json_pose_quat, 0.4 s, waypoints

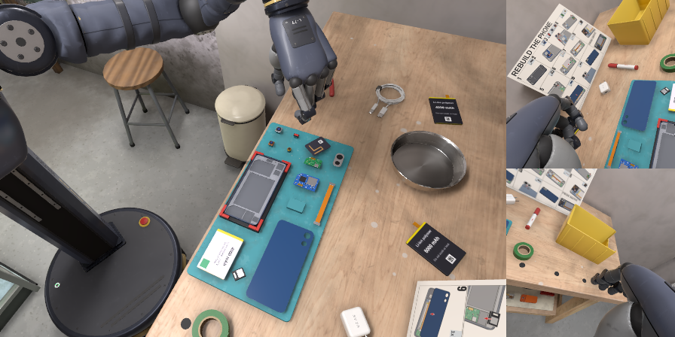R 373 13 280, 0 0 -100, 100 0 0, 96, tips 15 -12 123, 21 106 124, 4 106 125, -13 107 122, -28 104 102. L 453 484 246, 0 -1 -100, -95 33 0, 34, tips 16 -11 117, 16 -76 108, 6 -44 75, -10 -40 66, -21 -39 60. Base. Camera 700 217 616, -45 33 -83, 66 75 -6
{"right": {"position": [0.373, 0.013, 0.280], "rotation": [0.000, -0.707, -0.707, 0.000], "gripper": 0.096, "thumb": [0.015, -0.012, 0.123], "index": [0.021, 0.106, 0.124], "middle": [0.004, 0.106, 0.125], "ring": [-0.013, 0.107, 0.122], "little": [-0.028, 0.104, 0.102]}, "left": {"position": [0.453, 0.484, 0.246], "rotation": [0.003, 0.581, -0.814, 0.001], "gripper": 0.034, "thumb": [0.016, -0.011, 0.117], "index": [0.016, -0.076, 0.108], "middle": [0.006, -0.044, 0.075], "ring": [-0.010, -0.040, 0.066], "little": [-0.021, -0.039, 0.060]}, "base": [0.000, 0.000, 0.000]}

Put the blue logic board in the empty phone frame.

{"left": {"position": [0.468, 0.502, 0.179], "rotation": [0.001, 0.464, -0.886, 0.001], "gripper": 0.022, "thumb": [0.016, -0.019, 0.108], "index": [0.017, -0.070, 0.107], "middle": [0.006, -0.044, 0.074], "ring": [-0.010, -0.041, 0.066]}}
